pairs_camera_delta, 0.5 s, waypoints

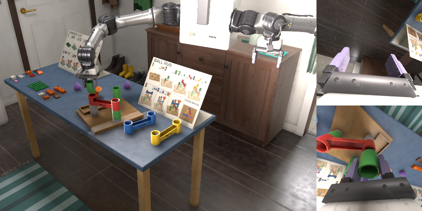R -365 -112 1630, 1 87 50, -99 -5 11, 45. L 477 -193 1328, 1 87 50, -87 -23 43, 94. Base. Camera 915, -1 -87 -50

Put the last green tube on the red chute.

R: position x=+1 y=+13 z=+9 grip=-10 | L: position x=+0 y=+0 z=+0 | base forward=+0 left=+0 turn_left=+0.0
